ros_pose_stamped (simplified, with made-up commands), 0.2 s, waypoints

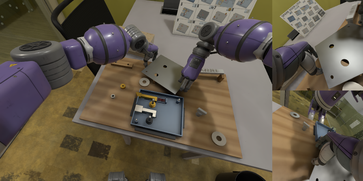R 495 -235 780, -2 1 -100, -82 57 2, 46, tips 16 16 125, 24 77 125, 7 77 125, -10 40 66. L 639 -73 780, 1 -1 -100, -75 66 -1, 29, tips 14 -17 124, 15 -77 125, 7 -44 74, -10 -40 66. Base. Head 0 58. Camera 170 0 1246, 53 0 -85, 0 -100 0
right_pose: {position: {x: 0.4954, y: -0.2346, z: 0.7801}, orientation: {x: 0.464, y: -0.886, z: -0.008, w: 0.005}}
right_gripper: {position: 0.0463}
right_thumb: {thumb_x: 0.0158, thumb_y: 0.0161, thumb_z: 0.1247}
right_index: {index_x: 0.0239, index_y: 0.0775, index_z: 0.1252}
right_middle: {middle_x: 0.0067, middle_y: 0.0773, middle_z: 0.1252}
right_ring: {ring_x: -0.0099, ring_y: 0.0401, ring_z: 0.0658}
left_pose: {position: {x: 0.6394, y: -0.0728, z: 0.7805}, orientation: {x: -0.415, y: 0.910, z: -0.007, w: 0.002}}
left_gripper: {position: 0.0289}
left_thumb: {thumb_x: 0.0142, thumb_y: -0.0165, thumb_z: 0.1240}
left_index: {index_x: 0.0154, index_y: -0.0771, index_z: 0.1252}
left_middle: {middle_x: 0.0066, middle_y: -0.0438, middle_z: 0.0742}
left_ring: {ring_x: -0.0100, ring_y: -0.0403, ring_z: 0.0660}
base: {forward: 0.0000, left: 0.0000, turn_left: 0.000}
head: {pan: 0.002, tilt: 1.011}

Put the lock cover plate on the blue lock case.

right_pose: {position: {x: 0.4984, y: -0.2316, z: 0.7801}, orientation: {x: 0.464, y: -0.886, z: -0.007, w: 0.004}}
right_gripper: {position: 0.0464}
right_thumb: {thumb_x: 0.0149, thumb_y: 0.0159, thumb_z: 0.1246}
right_index: {index_x: 0.0238, index_y: 0.0772, index_z: 0.1252}
right_middle: {middle_x: 0.0066, middle_y: 0.0773, middle_z: 0.1252}
right_ring: {ring_x: -0.0101, ring_y: 0.0407, ring_z: 0.0651}
left_pose: {position: {x: 0.6364, y: -0.0758, z: 0.7805}, orientation: {x: -0.414, y: 0.910, z: -0.007, w: 0.002}}
left_gripper: {position: 0.0288}
left_thumb: {thumb_x: 0.0152, thumb_y: -0.0161, thumb_z: 0.1240}
left_index: {index_x: 0.0156, index_y: -0.0771, index_z: 0.1251}
left_middle: {middle_x: 0.0066, middle_y: -0.0435, middle_z: 0.0737}
left_ring: {ring_x: -0.0100, ring_y: -0.0404, ring_z: 0.0655}
base: {forward: 0.0001, left: 0.0000, turn_left: 0.000}
